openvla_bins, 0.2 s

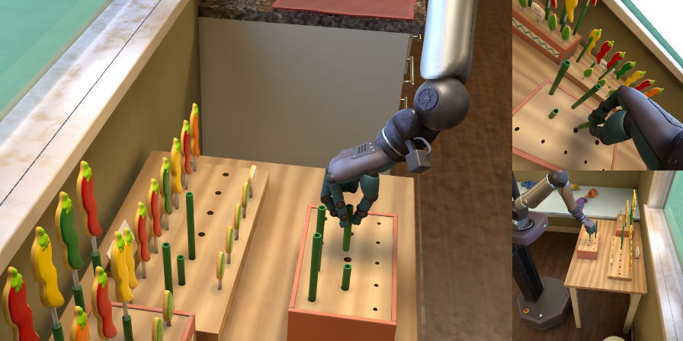R 143 73 1132, -2 83 56, -99 -11 13, 4, tips 13 34 125, 24 51 126, 6 54 125, -10 41 62, -21 39 56. Base. Camera 863, 2 -83 -56

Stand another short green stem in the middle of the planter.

129 133 131 128 128 128 0 128 128 128 128 128 128 128 128 128 128 128 128 128 128 128 128 128 128
